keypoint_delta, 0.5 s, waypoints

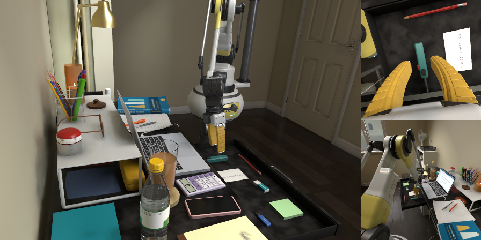R 180 525 1038, 16 98 6, 33 0 -94, 45. Camera 590, 2 37 93, 100 -5 0

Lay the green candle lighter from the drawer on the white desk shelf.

R510560503501499497498499505
